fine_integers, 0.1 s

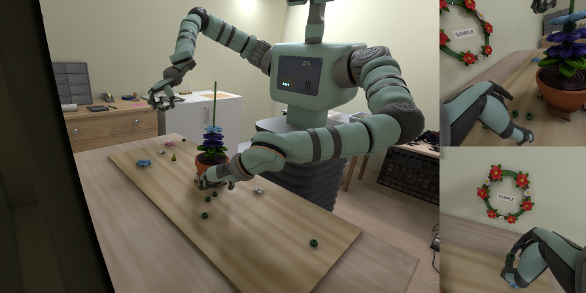R 592 -120 1023, 10 49 -87, 98 -19 1, 5, tips 15 25 90, 15 50 91, 6 37 55. L 565 131 871, -28 -42 -87, -84 55 0, 45, tips 13 0 104, 12 -79 105, 5 -37 62. Camera 901 557 1207, -58 -72 -37, -79 61 5
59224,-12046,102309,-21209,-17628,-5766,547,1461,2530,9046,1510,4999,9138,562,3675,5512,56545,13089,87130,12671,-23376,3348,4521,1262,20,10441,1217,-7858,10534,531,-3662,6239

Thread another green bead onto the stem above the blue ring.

56638,-9058,105975,-20331,-18411,-5408,0,1516,2879,8935,1619,4668,8986,560,3676,5502,56554,13084,87144,12695,-23397,3338,4574,1262,76,10436,1220,-7879,10532,534,-3659,6186
